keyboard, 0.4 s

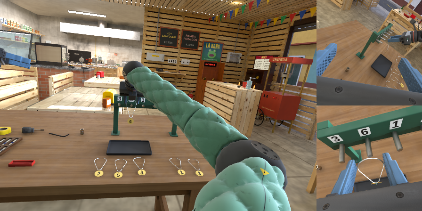R -111 197 828, -11 71 70, 99 0 16, 47. L -548 59 755, 82 25 52, 57 -23 -79, 110. Camera 1212, 2 24 97, 100 -9 0

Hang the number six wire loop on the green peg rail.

R> a3 f14 w27 x2 L> d1
